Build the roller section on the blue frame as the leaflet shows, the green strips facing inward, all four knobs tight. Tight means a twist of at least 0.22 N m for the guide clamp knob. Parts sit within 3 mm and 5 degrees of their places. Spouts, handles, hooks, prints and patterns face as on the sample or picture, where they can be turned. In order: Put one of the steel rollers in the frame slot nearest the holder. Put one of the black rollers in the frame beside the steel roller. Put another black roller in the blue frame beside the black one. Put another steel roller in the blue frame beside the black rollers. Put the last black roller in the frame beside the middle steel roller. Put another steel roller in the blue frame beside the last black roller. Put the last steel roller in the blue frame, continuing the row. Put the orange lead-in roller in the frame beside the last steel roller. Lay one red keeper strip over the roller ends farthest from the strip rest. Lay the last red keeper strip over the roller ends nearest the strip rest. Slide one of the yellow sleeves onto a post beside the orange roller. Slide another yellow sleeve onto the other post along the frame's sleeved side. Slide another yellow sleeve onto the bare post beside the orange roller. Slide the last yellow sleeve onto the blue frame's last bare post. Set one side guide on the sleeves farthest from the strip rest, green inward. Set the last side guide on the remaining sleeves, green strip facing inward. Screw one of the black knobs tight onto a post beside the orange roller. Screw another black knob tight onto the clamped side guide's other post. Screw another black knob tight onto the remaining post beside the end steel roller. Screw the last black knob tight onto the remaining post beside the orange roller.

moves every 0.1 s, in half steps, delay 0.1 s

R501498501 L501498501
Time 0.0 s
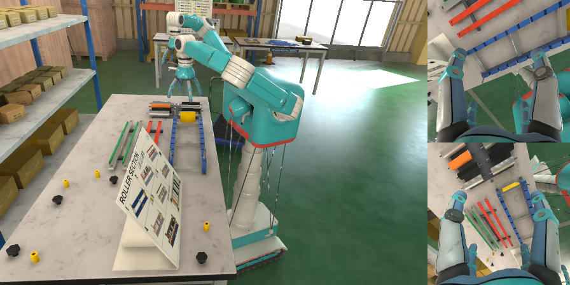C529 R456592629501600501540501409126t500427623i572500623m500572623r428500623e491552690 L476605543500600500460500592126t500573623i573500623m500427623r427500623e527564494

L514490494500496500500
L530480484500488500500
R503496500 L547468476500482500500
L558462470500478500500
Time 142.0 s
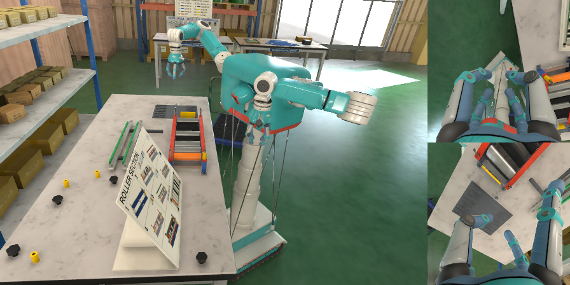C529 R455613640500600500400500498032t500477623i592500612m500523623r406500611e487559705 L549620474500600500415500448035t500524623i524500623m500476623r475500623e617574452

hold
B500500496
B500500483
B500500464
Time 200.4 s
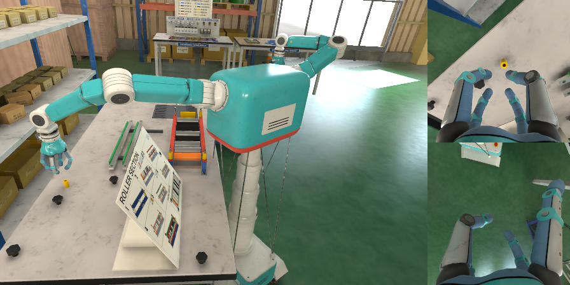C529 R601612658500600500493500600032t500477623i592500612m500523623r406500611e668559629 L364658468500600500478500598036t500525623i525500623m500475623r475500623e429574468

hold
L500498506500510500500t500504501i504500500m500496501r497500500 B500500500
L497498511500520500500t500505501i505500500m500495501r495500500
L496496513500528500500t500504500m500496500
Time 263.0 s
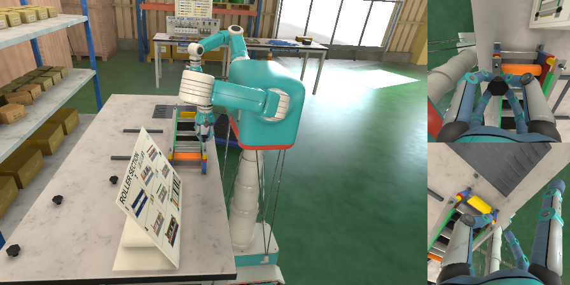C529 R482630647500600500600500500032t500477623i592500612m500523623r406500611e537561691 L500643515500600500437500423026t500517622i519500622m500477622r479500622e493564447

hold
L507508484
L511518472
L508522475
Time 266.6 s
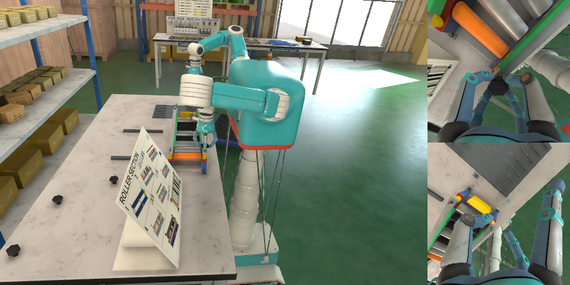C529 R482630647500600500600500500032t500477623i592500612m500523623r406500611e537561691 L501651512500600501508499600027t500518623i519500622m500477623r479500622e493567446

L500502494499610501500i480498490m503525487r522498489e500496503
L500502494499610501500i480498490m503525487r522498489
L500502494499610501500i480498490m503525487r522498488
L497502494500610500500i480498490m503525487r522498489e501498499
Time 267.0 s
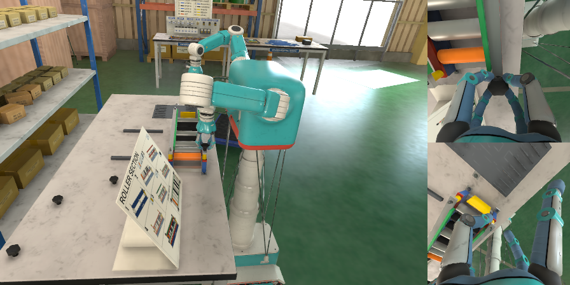C529 R483630647500600500600500500032t500477623i592500612m500523623r406500611e537561691 L502651512500600501577499564027t500518623i519500622m500477623r479500622e493567447

L497502494500608500500i480498490m503525487r522498489
L496502496499608501500i480498490m503525487r522498489
L496502496499610501500i480498490m503525487r522498489e499498501
L494502497500602500500i480498490m503525487r522498489
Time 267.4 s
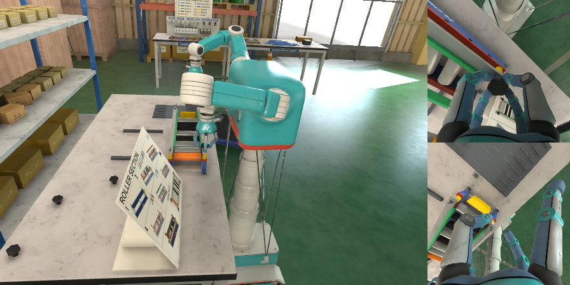C529 R483630647500600500600500500032t500477623i592500612m500523623r406500611e537561691 L502651511500600500599500490027t500518623i520500622m500477622r479500622e493566447

L496502499500564500500i480498490m503525487r522498489
L496502499500526500500i480498490m503525487r522498489
Li480498490m503525487r522498489
Li480498490m503525487r522498489
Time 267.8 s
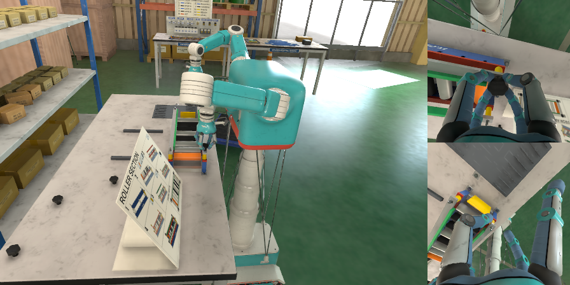C529 R483630647500600500600500500032t500477623i592500612m500523623r406500611e537561691 L502651511501600500588499452027t500518623i520500622m500477622r479500622e493566447

Lt500485492i485498493m502519491r517498492
L494500500500496500500t500495498i495499498m501507498r506499498
L494498500t500501500i501500500m500499500r499500500
L496496499499494501500t500502500i502500500m500498500r498500500
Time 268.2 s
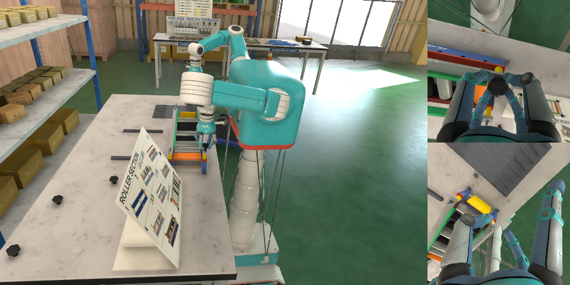C529 R483630647500600500600500500032t500477623i592500612m500523623r406500611e537561691 L502651511501600500588499453027t500518623i520500623m500477623r479500622e493566447

L497496500500486503500t500503500i503500500m500497500r497500500
L497496500500452500500t500503500i503500500m500496500r496500500
L500496500500414500500t500502499m500498500r497500500e500500500
L500498500500394500500m500500499r499500500
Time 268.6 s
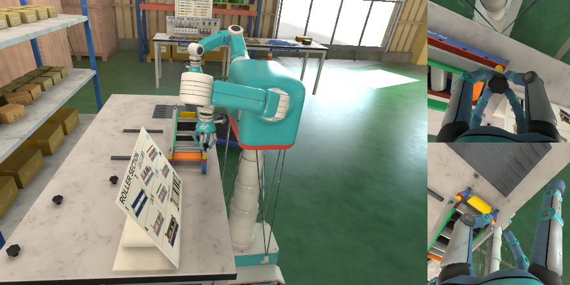C529 R482630647500600500600500500032t500477623i592500612m500523623r406500611e537561691 L501651511501600500597499477036t500524623i524500623m500474623r475500623e493566447

L501498501500390500500m500501500e500498500
L501498499500388500500r501500500
L501498499500388500500
L501498499500388500500e500502500
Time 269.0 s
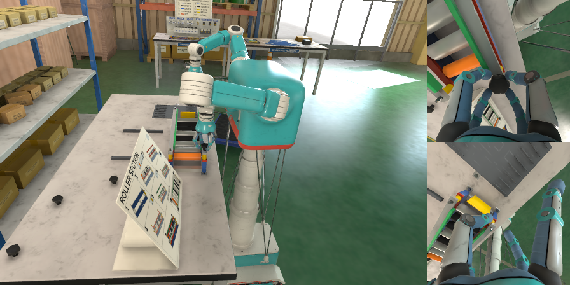C529 R482630647500600500600500500032t500477623i592500612m500523623r406500611e537561691 L501651511500600500584500554036t500524622i525500623m500474623r475500622e493566447

L501498501500390500500
L501498501500390500500t500499500
L500498500500388500500t500501500e500500500
L501498499500388500500t500502500i501500500r499500500
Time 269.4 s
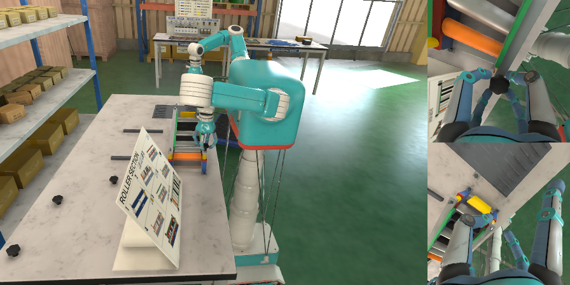C529 R482630647500600500600500500032t500477623i592500612m500523623r406500611e537561691 L501651511500600500518500598036t500524622i525500623m500474623r475500622e493566446

L503496500500390500500m500499500
L503498500500390500500e499506496
L501498499500390500500t500501501i501500500r499500501
L500498500500390500500e500500500
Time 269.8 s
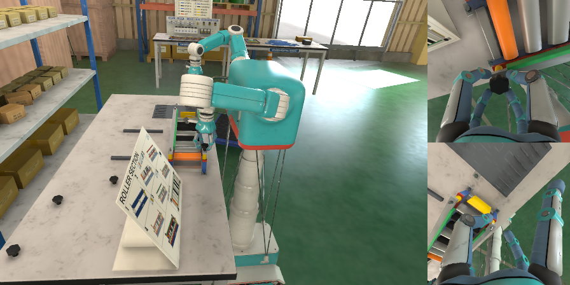C529 R482630647500600500600500500032t500477623i592500612m500523623r406500611e537561691 L501651511500600500441500580039t500526623i526500623m500474623r474500623e493567446

L501498501500388500500
L501498501500388500500
L501498501500390500500e499498501
L500498500500390500500
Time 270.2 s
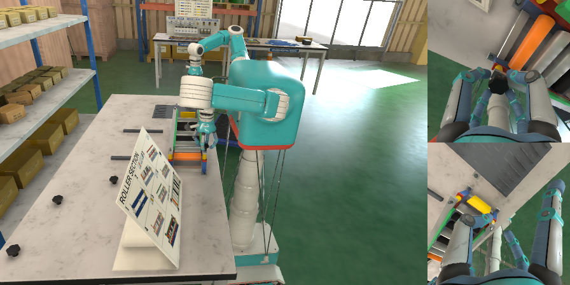C529 R482630647500600500600500500032t500477623i592500612m500523623r406500611e537561691 L501651511500600500401500512040t500527623i526500623m500473623r474500623e493568446

L500496500500390500500t500495500i496500500m500503500r505500500
L501498499500388500500t500494500i495500500m500504500r506500500
L501498499500396500500t500494500i495500500e500502500
L503498500500438500500t500496500i495500500m500504501r505500500
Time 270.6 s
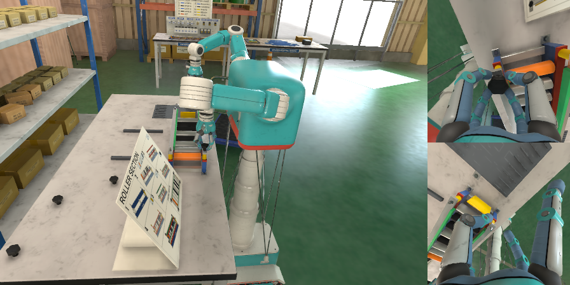C529 R482630647500600500600500500032t500477623i592500612m500523623r406500611e537561691 L501651511500600500423500436033t500522623i523500623m500476623r477500624e493568445

L501498501500490500500t500498499i498500499m500501500r503500499
L501498501500546500500t500492496i489500495m500511495r512500494
L501498501500588500500t500486493i480500490m500519490r521500489
L503498500500608500500t500483491i476500487m500524487r525500486e500494500
